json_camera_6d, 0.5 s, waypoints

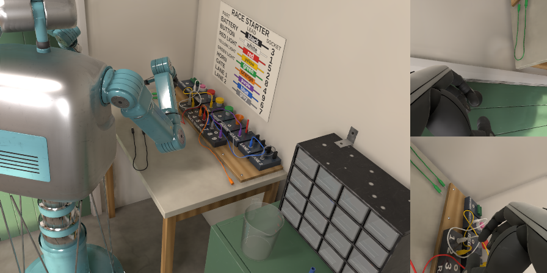R -127 -193 1681, 27 70 67, -2 -69 73, 12, tips 18 28 106, 17 66 108, 7 43 74. L -535 -278 1522, -56 60 57, -25 53 -81, 12, tips 18 -28 107, 17 -66 108, 7 -44 74. Base. Camera 994, 9 -81 -58
{"right": {"position": [-0.127, -0.193, 1.681], "rotation": [-0.964, 0.205, 0.170, -0.018, -0.687, 0.727], "gripper": 0.012, "thumb": [0.018, 0.028, 0.106], "index": [0.017, 0.066, 0.108], "middle": [0.007, 0.043, 0.074]}, "left": {"position": [-0.535, -0.278, 1.522], "rotation": [0.786, 0.600, 0.148, -0.254, 0.531, -0.808], "gripper": 0.012, "thumb": [0.018, -0.028, 0.107], "index": [0.017, -0.066, 0.108], "middle": [0.007, -0.044, 0.074]}, "base": [0.000, 0.000, 0.000]}

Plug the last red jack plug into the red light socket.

{"right": {"position": [-0.262, -0.164, 1.744], "rotation": [-0.920, -0.318, -0.230, 0.057, -0.688, 0.724], "gripper": 0.012, "thumb": [0.017, 0.027, 0.106], "index": [0.017, 0.066, 0.108], "middle": [0.007, 0.043, 0.075]}, "left": {"position": [-0.535, -0.278, 1.522], "rotation": [0.786, 0.600, 0.148, -0.254, 0.531, -0.808], "gripper": 0.012, "thumb": [0.017, -0.028, 0.107], "index": [0.017, -0.066, 0.108], "middle": [0.006, -0.044, 0.075]}, "base": [0.000, 0.000, 0.000]}
